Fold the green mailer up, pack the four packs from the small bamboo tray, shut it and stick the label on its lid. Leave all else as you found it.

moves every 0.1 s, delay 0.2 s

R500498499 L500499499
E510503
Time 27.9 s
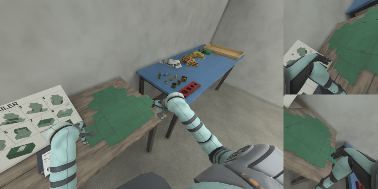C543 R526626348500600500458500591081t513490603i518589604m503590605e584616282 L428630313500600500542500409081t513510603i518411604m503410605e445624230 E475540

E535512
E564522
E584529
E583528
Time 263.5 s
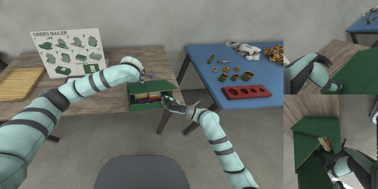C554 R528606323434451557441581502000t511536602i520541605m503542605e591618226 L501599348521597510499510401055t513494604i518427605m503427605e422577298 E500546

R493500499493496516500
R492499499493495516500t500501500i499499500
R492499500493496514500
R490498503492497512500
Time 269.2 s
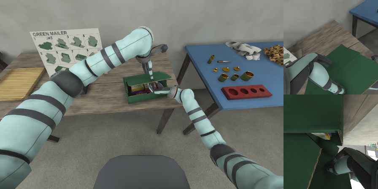C554 R512602349442447562420551469000t509539604i519538604m502545607e579615258 L509591348529591470523463410070t512502605i518420605m503420605e438563305 E500546

Rt504514494i499493496m501492496 Lt501500500
Rt504515494i498493497
Rt503508497i499499499m501495497
Rt502504499i499502500m501496498
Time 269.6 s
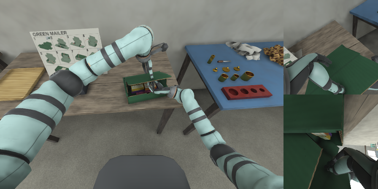C554 R512602349442447562420551469000t510541603i519536603m502544606e579615258 L509591348529591470523463410069t513501605i518420605m503420605e438562305 E500546

Rt502500500i501504501m501497499
Rt501499500i501504501m501498499 L499500500499500499500t500504500i500496500m500496500
Rt501497501i501505502 L499503503497500499500t500511498i500491499m500491500
R498499499500499499500m500498499 L499506505495499499500t500518494i500486496m500486497
Ri501504501 L498507505494499498500t500522489i500485493m500484494
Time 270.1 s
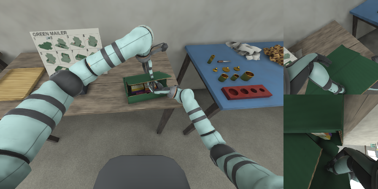C554 R512602349442447562420551469000t510540603i518537604m503544607e579615258 L509591348529591470523463410071t513502605i518419605m503419605e438562305 E500546

R499499500500499500500i501503501 L498507505493499498500t499516490
Rt500498501m500499500 L498507505493499498500t499505496
R498498499t501500500i501502501m500498499 L498507504495499498500t500498501
Rt500499500 L499506499
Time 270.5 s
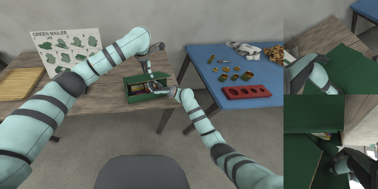C554 R512602349441447561420551468000t510540603i519539604m502544607e579615259 L509595351532587461523453414081t513524596i518403600m503402601e440563305 E500546

Rt500496501i501503501m501498499 L501505495502500501500t502498502
R500498499t500497501i501502501 L501504493507500502500t501498501
L501504493510500502500t500496501
L501505494511500503500t499496501
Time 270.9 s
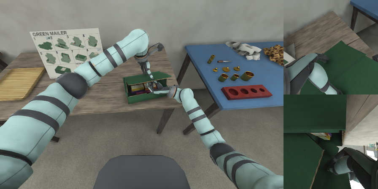C554 R511602349441447561420551468000t510540603i519539605m502544607e579615259 L509598351533585458523450416081t513523596i518401598m503400600e441565304 E500546

L501506494511500503500t499496501
L501507495512500503500
L500507496511500503500
Ri499500500 L500504497507500502500m500501500
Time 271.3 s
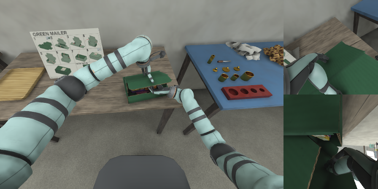C554 R511603349441447561421551468000t510539603i520541605m503545607e579615259 L509600350530591472524464410081t514521597i518401598m503400600e438568304 E500546

hold
hold
Rt500499500m500497499 Lt499498501
hold
